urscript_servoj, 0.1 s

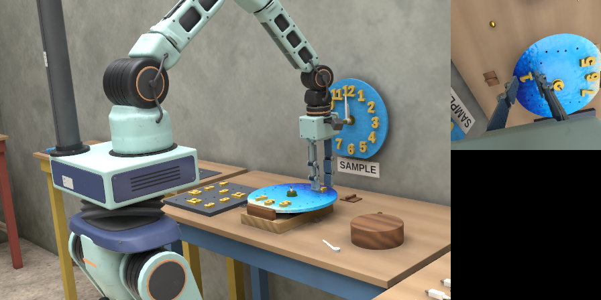R joints -4 48 -14 99 18 35 68, 537 -51 85, 0 0 -100, -100 -4 0, 41. Torso joints 419. Base. Camera -623 -1126 535, 60 77 -21, 77 -63 -8
servoj([-0.0766, 0.8296, -0.2357, 1.7350, 0.3057, 0.6120, 1.1931])
rq_move(179)
set_torso([0.419])
set_base([0.000, 0.000, 0.0000])

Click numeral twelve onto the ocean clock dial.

servoj([-0.0864, 0.7606, -0.2279, 1.7640, 0.2621, 0.6454, 1.2387])
set_base([0.000, 0.000, -0.0001])
